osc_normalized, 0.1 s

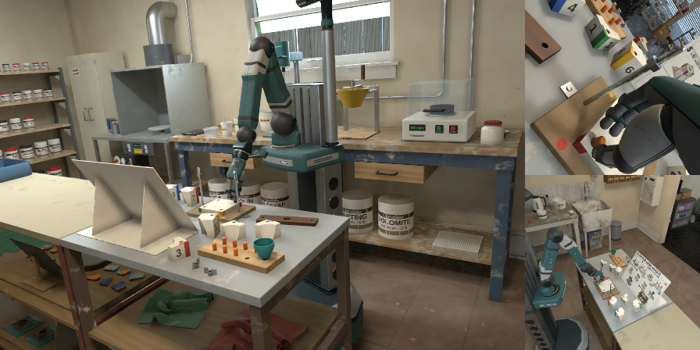R 428 144 883, 6 -12 -99, 86 51 -1, 20, tips 15 29 124, 24 64 125, 7 65 125. Base. Camera 1182 1421 1346, -55 -79 -26, -81 59 -8

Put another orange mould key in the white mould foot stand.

[0.049, -0.006, 0.088, 0.000, -0.001, -0.014, 0.58, 0.000, 0.000, 0.000, 0.000, 0.000, 0.000, 0.000, 0.000, 0.000, 0.000, 0.000, 0.000]
